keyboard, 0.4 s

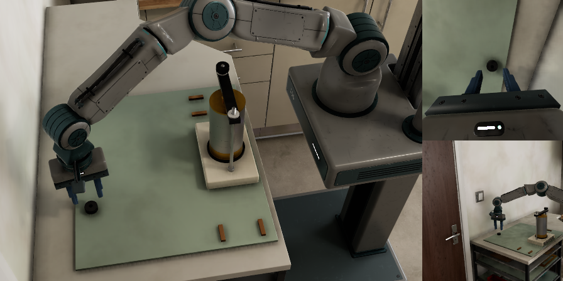R -272 991 684, 0 100 0, -94 0 -34, 44. Base. Camera 1059, 0 76 65, 100 0 0

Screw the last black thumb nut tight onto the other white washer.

> d1 f33 s1
